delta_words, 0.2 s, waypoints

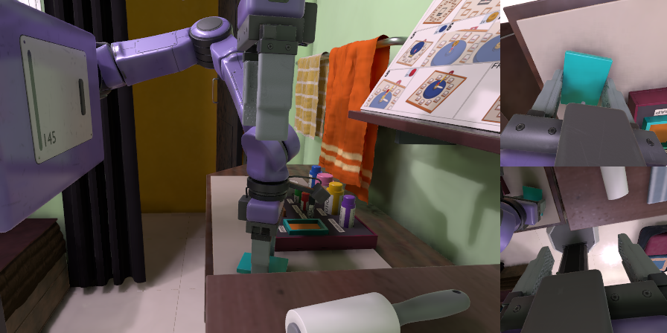R 14 35 337, 0 100 0, 14 0 -99, 94. L 35 299 498, 0 100 0, 22 0 98, 56. Base. Camera 333, 1 25 97, 100 -4 0

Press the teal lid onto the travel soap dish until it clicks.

R right 0 L right 9 up 30 away 10 ccw 2 close 10 B500500500
